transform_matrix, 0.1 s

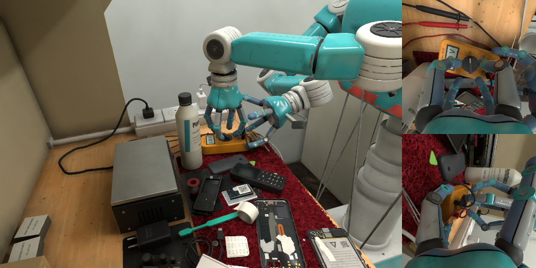R 523 -24 66, 95 0 -32, 23 -71 67, 126, tips 0 -45 127, 98 0 106, 0 96 108, -59 0 123. L 565 -35 63, 0 0 -100, -66 -75 0, 40, tips 0 27 123, 27 0 123, 0 -27 123, -26 0 123. Camera 752 512 411, -18 -83 -52, -96 26 -7
right matrix: 0.225 0.231 0.946 0.523 0.706 -0.708 0.005 -0.024 0.671 0.667 -0.323 0.066; gripper: 0.126; thumb: 0.000 -0.045 0.127; index: 0.098 0.000 0.106; middle: 0.000 0.096 0.108; ring: -0.059 0.000 0.123
left matrix: 0.752 -0.659 0.001 0.565 -0.659 -0.752 0.001 -0.035 0.000 -0.001 -1.000 0.063; gripper: 0.040; thumb: 0.000 0.027 0.123; index: 0.027 0.000 0.123; middle: 0.000 -0.027 0.123; ring: -0.026 0.000 0.123

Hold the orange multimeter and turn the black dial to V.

right matrix: 0.229 0.233 0.945 0.524 0.705 -0.709 0.004 -0.025 0.671 0.666 -0.327 0.063; gripper: 0.112; thumb: 0.000 -0.033 0.125; middle: 0.000 0.099 0.105; ring: -0.037 0.000 0.124
left matrix: 0.752 -0.659 0.000 0.565 -0.659 -0.752 0.001 -0.035 -0.001 0.000 -1.000 0.062; gripper: 0.041
